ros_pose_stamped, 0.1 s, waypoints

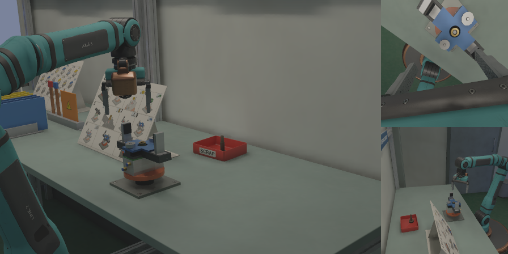R 372 120 251, 0 0 -100, 81 -59 0, 110. Camera -416 -1111 584, 62 74 -26, 76 -65 -4
pose: {position: {x: 0.3719, y: 0.1204, z: 0.2511}, orientation: {x: -0.891, y: -0.453, z: -0.002, w: 0.002}}
gripper: {position: 0.1100}

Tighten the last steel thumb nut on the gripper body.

pose: {position: {x: 0.3730, y: 0.1204, z: 0.3066}, orientation: {x: -0.889, y: -0.458, z: -0.001, w: 0.002}}
gripper: {position: 0.1099}
